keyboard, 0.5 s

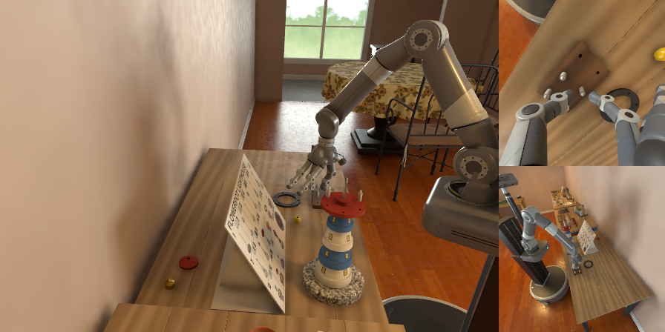R 279 698 1274, -6 100 -4, -84 -8 -54, 24, tips 0 -24 176, 30 125 157, 0 23 178, -30 125 157. Base. Camera 759, 0 43 90, 100 -1 0

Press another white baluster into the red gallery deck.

> f14 x1
